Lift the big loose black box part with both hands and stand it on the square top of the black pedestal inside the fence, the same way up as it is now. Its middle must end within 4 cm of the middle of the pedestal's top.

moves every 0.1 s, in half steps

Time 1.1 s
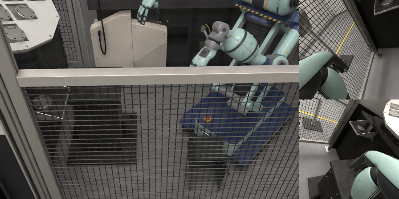C543 R501731657500600501430500429096t515488623i521606624m504606625r487607622e551713746 L552731536500600499569501572096t515512623i521394624m504394625r487393622e639728551

R501498504 L504498503
R504500503 L502500502
R504508503e482490495 L502508502e496506501
R504518503e482500495 L502518502e496516501
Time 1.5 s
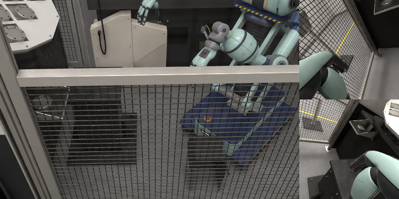C543 R501733657500600501430500429096t515488623i521606624m504606625r487607622e551713746 L552733536500600500569501572096t515512623i521394624m504394625r487393622e639728551

R502526502e481510493 L502528502e494526501
R502534502e481518493 L502532500e494532499
R502542502e483526493 L502542502e496540501
R504550503e486528496 L502548502e498544502
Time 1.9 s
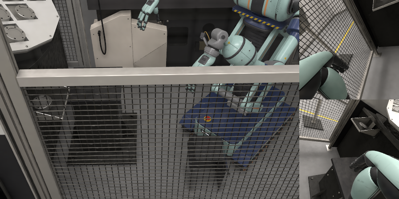C543 R501741657500600501430500429096t515488623i521606624m504606625r487607622e551721746 L552741536500600500569500572096t515512623i521394624m504394625r487393622e639736551

R504550503e486528496 L502550502e498544502
R504548503e485528494 L502546500e498542502
R502542500e485526494 L502542500e496540501
R502536502e483522493 L502536502e496536501
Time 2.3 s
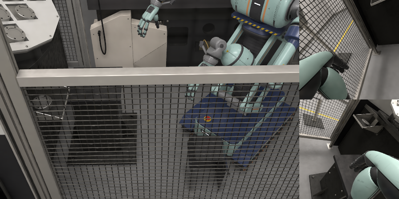C543 R501752657500600501430500429096t515488623i521606624m504606625r487607622e552731746 L552752536500600500569500572096t515512623i521394624m504394625r487393622e640746552

R502538502e484522496 L502538502e496536501
R502538502e484522496 L502538502e496536501
R504538503e484522496 L502538502e496536501
R504536503e484522496 L502536500e496536499
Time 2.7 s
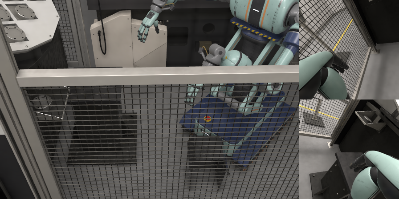C543 R501760657500600501430500429096t515488623i521606624m504606625r487607622e552739746 L552760536500600500569500572096t515512623i521394624m504394625r487393622e640755552

R504536503e482524495 L502534500e494536499
R502540502e483526493 L502538502e494540501
R502542500e485528494 L502542502e496542501
R502540502e485526494 L502542502e496540501
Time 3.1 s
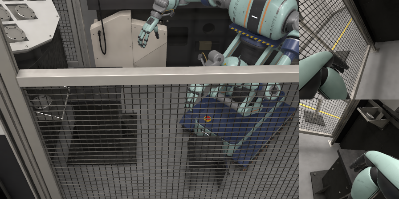C543 R501769657500600501430500429096t515488623i521606624m504606625r487607622e551748746 L552769536500600500569501572096t515512623i521394624m504394625r487393622e639764552

R502540502e486526496 L502540500e496540501
R502538502e484526496 L502538502e496538501
R504538503e484526496 L502538502e496538499
R504542503e486528496 L502540502e496540499
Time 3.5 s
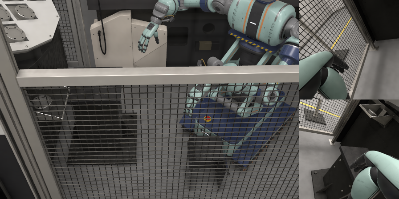C543 R501778657500600501430500429096t515488623i521606624m504606625r487607622e551757746 L552778536500600499569501572096t515512623i521394624m504394625r487393622e639772551

R502544502e486530496 L502544500e498542502
R502540502e485526494 L502540500e496540501
R502538500e484526496 L502538502e496540501
R504542501e486528496 L502540502e496540501
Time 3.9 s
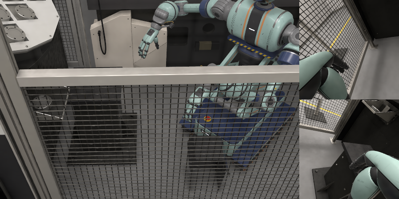C543 R501787657500600501430500429096t515488623i521606624m504606625r487607622e551766746 L552787536500600500569501572096t515512623i521394624m504394625r487393622e639782551

R502540502e488528496 L502542502e498540502
R502534502e486524496 L502534500e496536501
R502526502e484520496 L502524500e492532499
R502516502e484510496 L502516502e492522499
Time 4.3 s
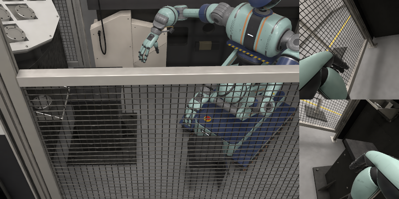C543 R501795657500600500430500429096t515488623i521606624m504606625r487607622e551774746 L552795536500600499569501572096t515512623i521394624m504394625r487393622e639790551

R502506502
hold
hold
hold
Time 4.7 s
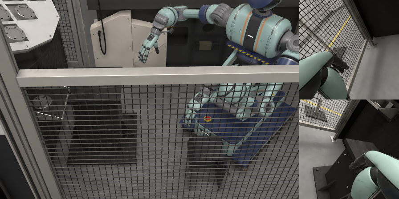C543 R501795657500600501430500429096t515488623i521606624m504606625r487607622e550776746 L552795536500600500569501572096t515512623i521394624m504394625r487393622e639791551

hold
L505518491500492502500t500499500i500501500m500501500r500501500e511504492
L511536479497482506500t500496501i500504501m500504500r500504500e525506483
L514546470497476508500t500493501i500507501m500507500r500508500e534504477
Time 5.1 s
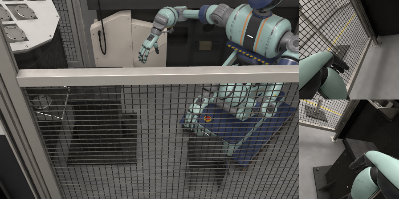C543 R501795657500600501430500429096t515488623i521606624m504606625r487607622e550776746 L553800533497600498563503578096t515509624i521397625m504397625r488396622e642792549

L517546468497472508500t500491501i500509501m500510500r500509500e533500479
L519550464497466510500t500490500i500510500m500511500r500510500e528510490
L522550461496462512500t500490500i500510500m500511500r500510500
L526550461496458512500t500490500i500510500m500510500r500511500
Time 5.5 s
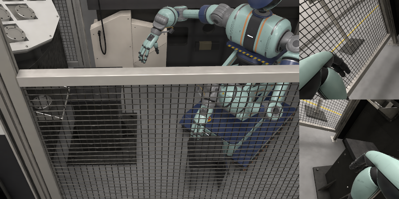C543 R501795657500600501430500429096t515488623i521606624m504606625r487607622e550776746 L557811525491599495541509591071t515496624i521411626m504410625r488409622e649794547

L528548462496456512500t500489500i500510500m500510500r500511500
L529546466496456512500t500489500i500510500m500511500r500511500
L531542468496456514500t500495500i500502500m500501500r500505500
L533538470494454513500t501481498i500510499m500505499r500505500
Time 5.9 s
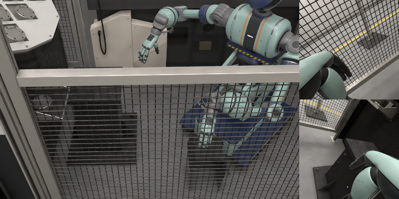C543 R501795657500600501430500429096t515488623i521606624m504606625r487607622e550776746 L563821517484598488508513599051t515485624i521420626m504419625r488421622e652801550

L534538473494454511500t499500500i500503500m500503500r500502500e503512510
L534536477494456511500t500501500i500502500m500504500r500502500e501508508
L536532477496456512500e498510514
L537532481496456512500t500501500m500501500e493514521
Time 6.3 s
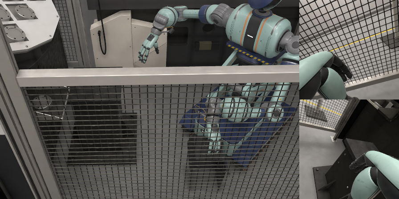C543 R501795657500600501430500429096t515488623i521606624m504606625r487607622e550776746 L570828511481596479473515595045t515483624i521424625m504423625r488423622e654804553

L537532485494454511500e491516523
L538532489494454511500e488516525
L538532491496456512500e489512523
L537530493496456512500
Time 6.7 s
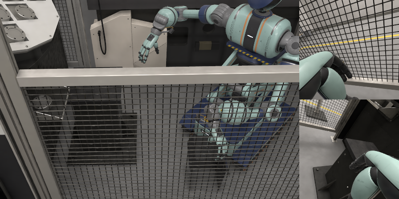C543 R501795657500600501430500429096t515488623i521606624m504606625r487607622e550776746 L578835508481593470442514580044t515483624i521424625m504424625r488423622e653808557

L539530498496456512500
L538532501496456512500
L536530503494454511500
L536532505494454511500
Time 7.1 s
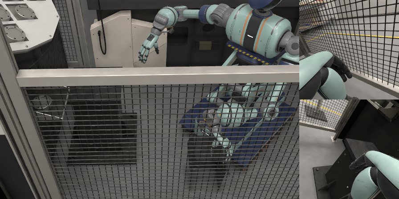C543 R501795657500600501430500429096t515488623i521606624m504606625r487607622e550776746 L586842507484591461418510556044t515483624i521424625m504424625r488423622e652811563

L535530509496456512500
L535532511496456512500
L532532515496456512500
L530532516496458512500
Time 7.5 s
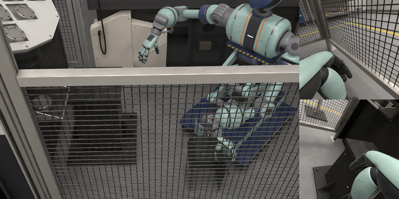C543 R501795657500600501430500429096t515488623i521606624m504606625r487607622e550776746 L593850509490588454404503526044t515483624i521424625m504424625r488423622e650813569

L528530518496462512500
L522526517497466510500
L518522515497472506500
L513522510497484504500
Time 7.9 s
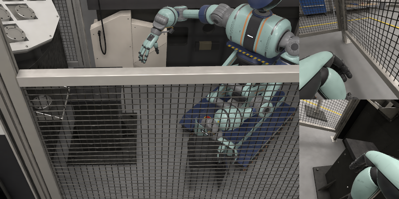C543 R501795657500600501430500429096t515488623i521606624m504606625r487607622e550776746 L598855512495587450400497504044t515483624i521424625m504424625r488423622e648814573

L509522505500492502500
L506514503e493492493
hold
L502498500
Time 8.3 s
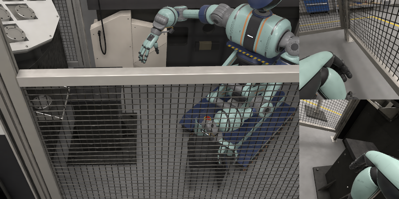C543 R501795657500600501430500429096t515488623i521606624m504606625r487607622e550776746 L598858513496587450400496501044t515483624i521424625m504424625r488423622e648814573

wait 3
L504496503
hold
L502496500
hold
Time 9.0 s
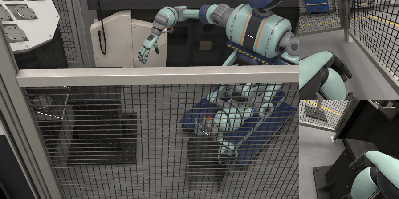C543 R501795657500600501430500429096t515488623i521606624m504606625r487607622e550776746 L599858513496587450400496502044t515483624i521424625m504424625r488423622e648814573

hold
hold
L508514501t500497500i500504500m500503500r500504500
L512532502t500495500i500505500m500505500r500505500
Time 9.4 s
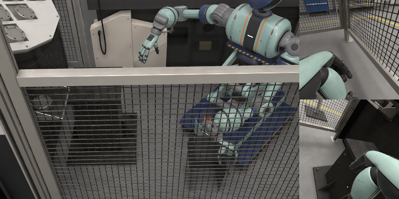C543 R501795657500600501430500429096t515488623i521606624m504606625r487607622e550776746 L599860513496587450400496502041t515481624i521426625m504425625r488425622e648815573

L514544504498500500500
L511544506t501489498i500506499
L509544507t500501500i500501500
L509540507t500497500i500503500m500502500
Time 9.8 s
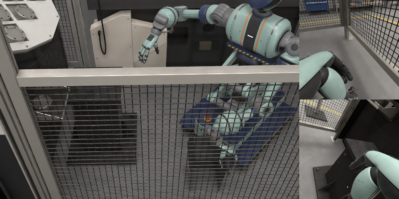C543 R501795657500600501430500429096t515488623i521606624m504606625r487607622e550776746 L601870514496586450400496502031t515476624i521431625m504429625r488428622e649816575

L507532507t499504501i500498500m500500501e491492495
L505522505i500498500m500499500e491492491
L504510501m500499500e489492490
Le489492494
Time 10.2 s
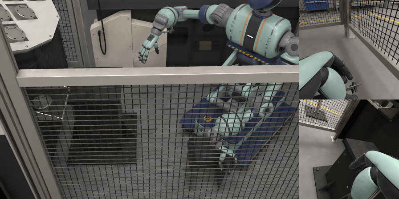C543 R501795657500600501430500429096t515488623i521606624m504606625r487607622e550776746 L602875514496586450400496502034t515478624i521429625m504428625r488428622e649816575

hold
Lt500498500i500501500m500502500r500502500
Lt500495500i500504500m500505500r500505500
Lt500495500m500505500r500505500
Lt500495500i500504500m500505500r500505500
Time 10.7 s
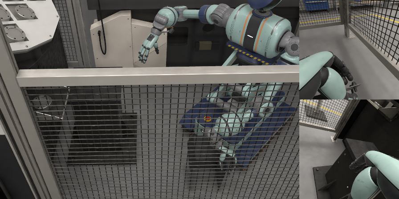C543 R501795657500600501430500429096t515488623i521606624m504606625r487607622e550776746 L602875514496586450400496502027t515474624i521432625m504433625r488432622e649816575

Lt500496500i500504500m500505500r500505500
Lt500496500i500504500m500505500r500505500
Lt500496500i500505500m500505500r500505500
Lt500496500i500505500m500505500r500505500
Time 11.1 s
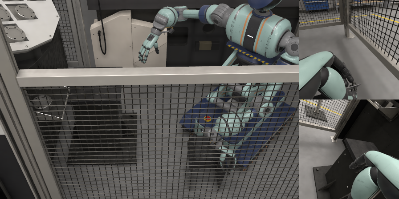C543 R501795657500600501430500429096t515488623i521606624m504606625r487607622e550776746 L602875514496586450400496502017t515470625i521437625m504439625r488438622e649816575

Lt500501500i500505500m500505500r500505500
Li500505500m500505500r500505500
Li500505500m500505500r500500499
Lt501498500i500502500m500501500r500501499
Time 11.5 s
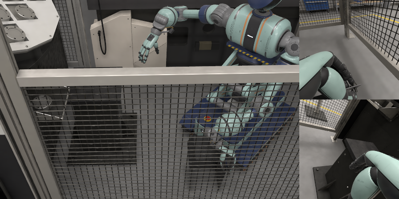C543 R501795657500600501430500429096t515488623i521606624m504606625r487607622e550776746 L602875514496586450400496502012t514471625i521443626m504444626r487442622e649816575

Lt502481494i499508496m500504497r500503499
Lt504466486i499517492m500509495r500504499
Lt506459477i499523488m501512493r501505498
Lt506466482i499519490m501511494r501505498
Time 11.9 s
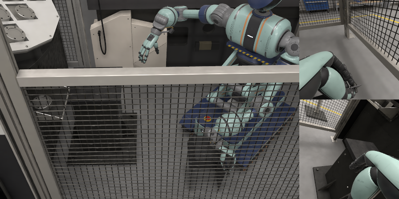C543 R501795657500600501430500429096t515488623i521606624m504606625r487607622e550776746 L602875514496586450400497502003t514463623i521446624m504445625r488444621e649816575

Lt507463479i499521489m501512493
hold
Lm500512494
L500496500
L492496489500508502500
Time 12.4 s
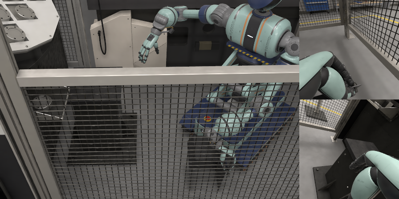C543 R501795657500600501430500429096t515488623i521606624m504606625r487607622e550776746 L602875514497586450400497502002t514463623i519445624m505446624r488444621e649816575

L481496475499516504500
L471496463499524504500
L460494458500530502500
L449492458500534502500
